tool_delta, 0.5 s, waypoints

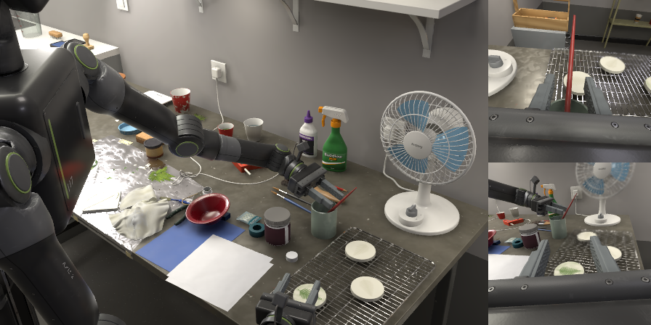R 80 789 857, 40 1 92, 92 0 -40, 55. L 201 822 1215, 69 29 -66, -69 0 -72, 40. Camera 945, -3 50 87, 100 5 0

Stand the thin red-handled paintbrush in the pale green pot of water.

R500500500 L503502462
